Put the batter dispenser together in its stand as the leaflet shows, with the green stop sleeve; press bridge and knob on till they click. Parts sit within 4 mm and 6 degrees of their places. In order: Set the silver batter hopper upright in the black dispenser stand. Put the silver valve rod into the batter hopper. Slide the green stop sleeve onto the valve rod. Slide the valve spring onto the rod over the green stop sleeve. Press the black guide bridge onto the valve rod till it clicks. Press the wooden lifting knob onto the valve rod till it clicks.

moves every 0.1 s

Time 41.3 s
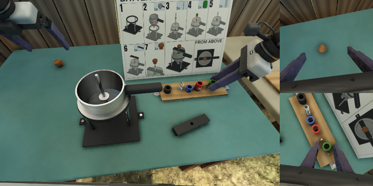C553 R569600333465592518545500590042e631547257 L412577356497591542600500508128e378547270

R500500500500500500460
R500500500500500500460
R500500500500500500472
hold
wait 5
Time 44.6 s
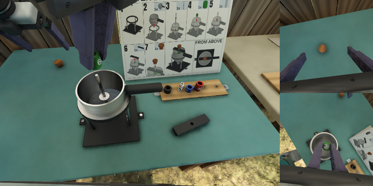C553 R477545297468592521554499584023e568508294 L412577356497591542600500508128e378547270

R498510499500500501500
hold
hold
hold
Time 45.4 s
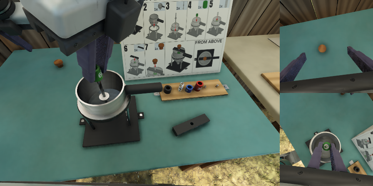C553 R476554297467592521554500584023e569512296 L412577356497591542600500508128e378547270

R500531500
R500531500
R500527500
R500521500
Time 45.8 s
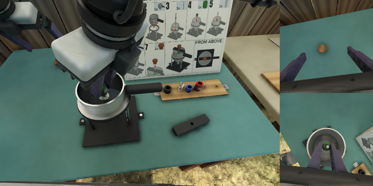C553 R476567297467592521554500584023e570518298 L412577356497591542600500508128e378547270

R500513500
R501507500
hold
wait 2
R499500500500500500513
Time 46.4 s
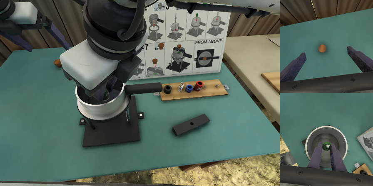C553 R476570297467592521554500584023e571520298 L412577356497591542600500508128e378547270

hold
hold
hold
hold
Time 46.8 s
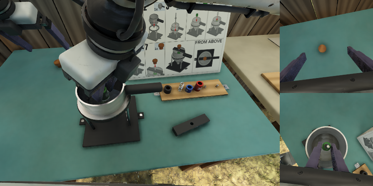C553 R476570297467592521554500584036e570520298 L412577356497591542600500508128e378547270

hold
hold
hold
R505486496
R511472494
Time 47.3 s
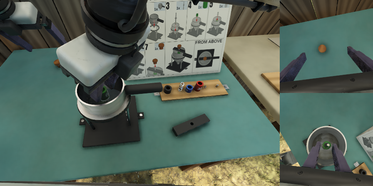C553 R478565296467592521554500584036e571519298 L412577356497591542600500508128e378547270

R519467497500501500500
R525469502500503500500
R533475511500505500500
R540481518500507500500
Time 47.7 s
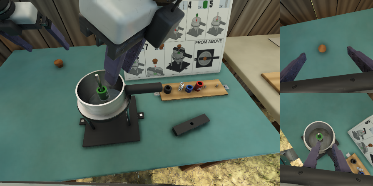C553 R490553299468592523559500581036e580514295 L412577356497591542600500508128e378547270

R544487522500509500500
R545493524500509499500
R545504524499509499500
R543515524499510499500
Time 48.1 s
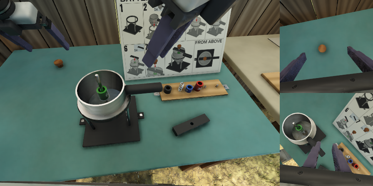C553 R510552309471592527569501572036e596518289 L412577356497591542600500508128e378547270

R541525522500510499500
R537531520501509500497
R534535519500509500500
R532537517500509499500
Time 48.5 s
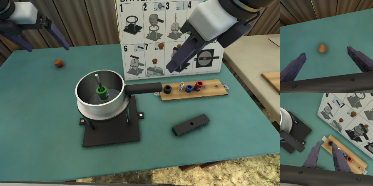C553 R526566319476592530579501562033e610528283 L412577356497591542600500508128e378547270

R531539516500509499500
R530538516500508500500e520517482
R525531513500507500500
R518523510501505500500
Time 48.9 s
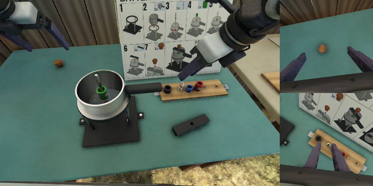C553 R536580324479592533585501553033e618535276 L412577356497591542600500508128e378547270

R509512505
R503503501500501500500
R500500500
hold
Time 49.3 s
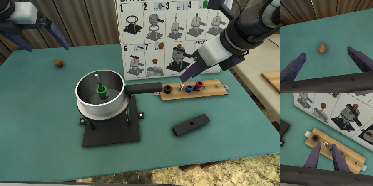C553 R539583326480592533586500551033e620537274 L412577356497591542600500508128e378547270

R499502501
R498510503
R497519505
R497521505
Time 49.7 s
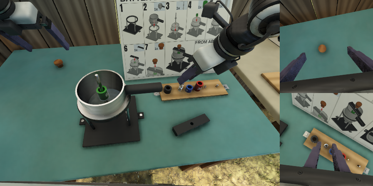C553 R538587327480592533586500551033e619539275 L412577356497591542600500508128e378547270

R497519504
R498513503
R500508502
hold
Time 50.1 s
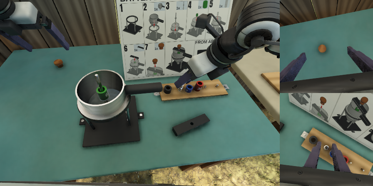C553 R537594328480592533586500551033e619542276 L412577356497591542600500508128e378547270

hold
R500500500500500499467
hold
R500500500500500500500
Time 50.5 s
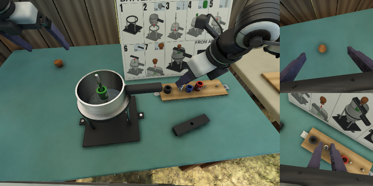C553 R537594328481592533586500551013e619542276 L412577356497591542600500508128e378547270

R500500500
hold
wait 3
R500488500
R499475500
